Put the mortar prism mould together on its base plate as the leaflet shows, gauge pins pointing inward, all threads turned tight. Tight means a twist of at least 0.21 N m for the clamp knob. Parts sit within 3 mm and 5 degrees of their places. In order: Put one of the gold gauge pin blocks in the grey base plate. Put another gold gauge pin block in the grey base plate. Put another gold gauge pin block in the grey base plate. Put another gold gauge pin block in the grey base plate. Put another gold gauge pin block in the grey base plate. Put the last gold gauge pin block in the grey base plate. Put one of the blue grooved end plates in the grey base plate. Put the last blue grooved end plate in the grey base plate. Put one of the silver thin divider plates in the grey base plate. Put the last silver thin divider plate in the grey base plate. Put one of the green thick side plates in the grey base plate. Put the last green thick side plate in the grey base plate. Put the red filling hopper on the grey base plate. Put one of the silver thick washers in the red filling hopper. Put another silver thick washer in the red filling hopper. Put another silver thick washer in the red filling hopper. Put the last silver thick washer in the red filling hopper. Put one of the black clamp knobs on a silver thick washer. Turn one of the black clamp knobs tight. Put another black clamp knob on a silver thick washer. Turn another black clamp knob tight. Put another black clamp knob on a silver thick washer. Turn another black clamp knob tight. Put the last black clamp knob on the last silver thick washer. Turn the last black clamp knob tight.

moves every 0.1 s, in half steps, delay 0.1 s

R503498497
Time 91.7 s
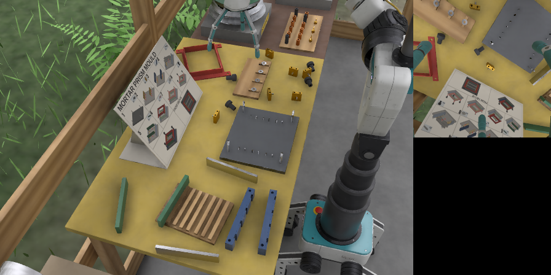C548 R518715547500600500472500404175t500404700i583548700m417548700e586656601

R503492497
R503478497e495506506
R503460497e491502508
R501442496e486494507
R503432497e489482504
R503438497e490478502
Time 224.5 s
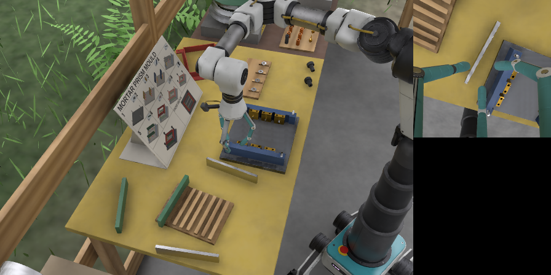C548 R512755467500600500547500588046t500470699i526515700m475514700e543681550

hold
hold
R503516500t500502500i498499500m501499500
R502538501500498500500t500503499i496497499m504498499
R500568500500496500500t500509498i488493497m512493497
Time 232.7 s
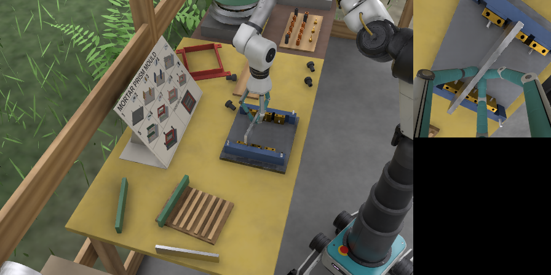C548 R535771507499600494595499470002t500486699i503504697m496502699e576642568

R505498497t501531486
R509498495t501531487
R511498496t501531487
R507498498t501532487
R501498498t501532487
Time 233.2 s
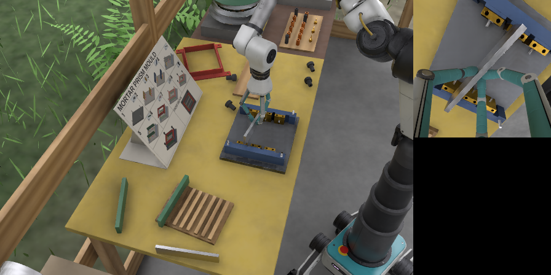C548 R536772507499600494595499470002t500486699i501503696m495502699e576642568

R497498500t501532487i474482484
R496498499t501532487m531474479
R500498500t501532486m533475478
R506498499t501532486m536477478
R510498500t501532486
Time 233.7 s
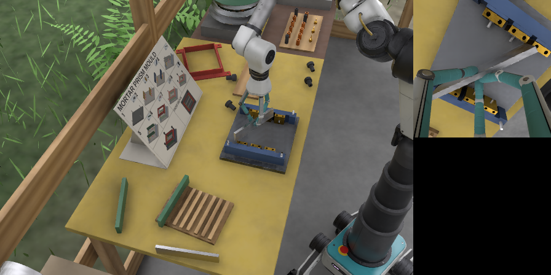C548 R535772507499600494595499470007t500486699i495503694m491499700e575643568

R512498502502500501500t501532487m537478478
R506500502503500500500t501532487
R502500501506502499500
R496500499t501532487m537479478
R497498497506504499500
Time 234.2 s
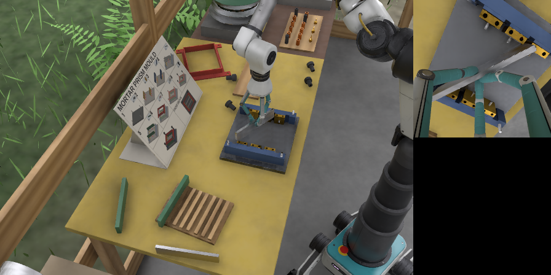C548 R536773508499600496595499469006t500486699i495503694m491500700e575643568

R500496497503502500500t501532487m538480478
R505496497503498500500
R508496496502492501500
R509496495t501531487m539481478
R507494495500496500500
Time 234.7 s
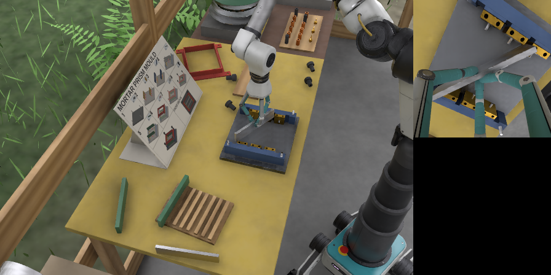C548 R535774508500600498595500470006t500486699i495503694m491500700e573644567

R501494496501502498500t501531487m540482478
R498494499501506498500
R497496497t501531487m540483478
hold
R505494497502496501500t501531487m541484478
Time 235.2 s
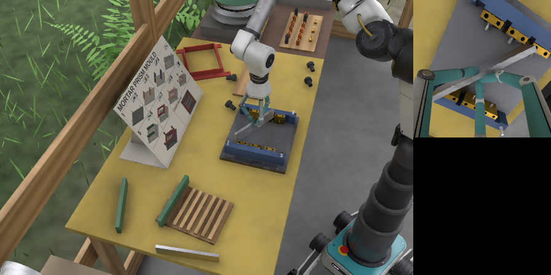C548 R535774508500600498595499469006t500486699i495504694m491500700e572644567

R508494496502494501500
R509494495503492500500
R507496495501496498500m541485478
R503496497500502500500
R498496499500506500500m542486477
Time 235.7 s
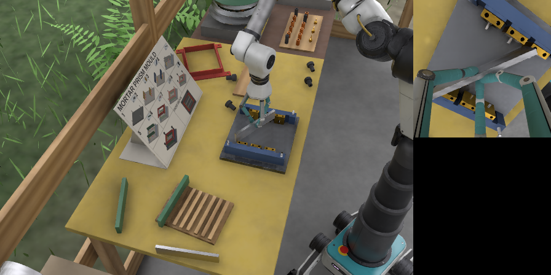C548 R536774508501600500596499471006t500487699i495504694m491500700e571645567

R498496499
R500496497
R504498495500498500500
Rm543486477
hold
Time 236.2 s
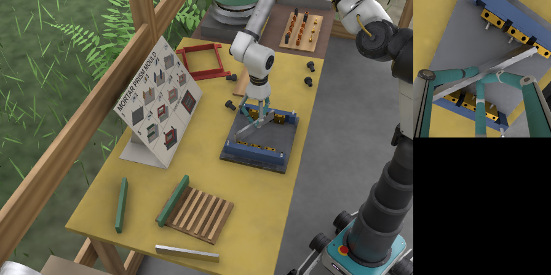C548 R535775508501600500595499469006t500487699i495505695m491501700e571645567

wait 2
Rm544487476
R504494498500496503500
R505496497499490507500
R505502497499488507500
R505512497t500529488m544488477
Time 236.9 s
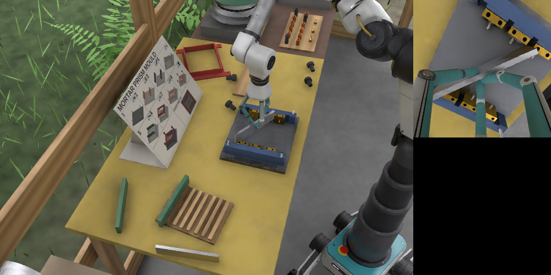C548 R535775507499600500596501472006t500487699i495505695m492502700e571645567

R505520497
R504524498
R505518497
Rt500528488m545489476
R504500498
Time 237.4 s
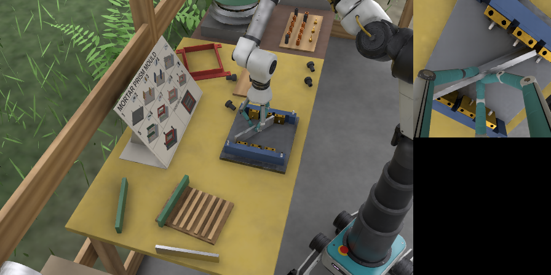C548 R535780507497600499597502474006t500487699i495506695m491502700e569647566

Rt500530487m540480477
hold
hold
R504498498t500523491i485485490m531486484
Rt500508497i495495497m511495496
Rt500499500i501500500m500501500
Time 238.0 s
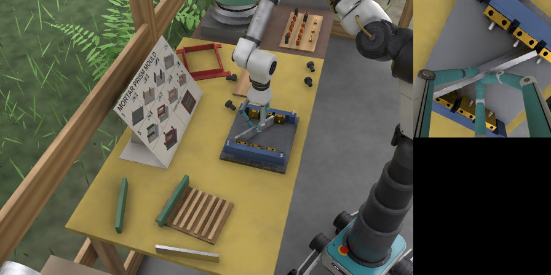C548 R535781507497600499597502474007t500487699i495505694m491501700e568648566

R503494497t500499500i502500500m500501500
Rt500499500i502501500m500501499
Rt500499499i503501500m499501499
Rt500495499i508503501m496504499
Rt500488500i519505504m490509500
